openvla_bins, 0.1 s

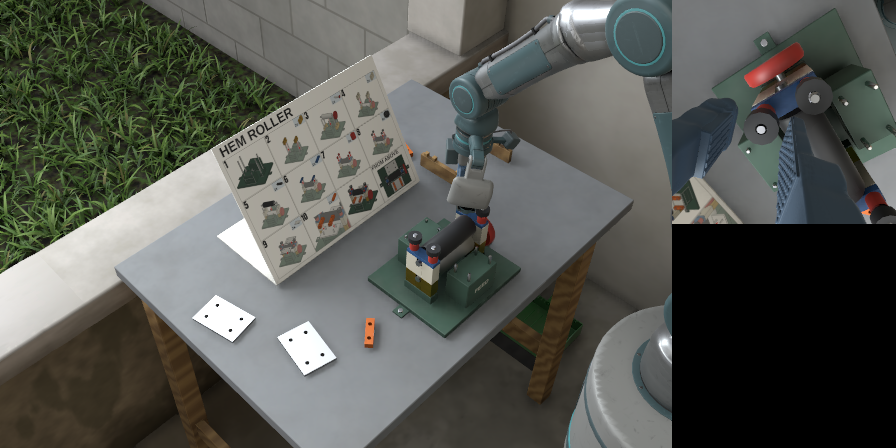R 242 -45 1467, 2 70 72, -8 72 -69, 35. Base. Camera 1189, -3 -70 -72

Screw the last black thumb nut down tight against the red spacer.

130 127 128 127 96 95 99 128 128 128
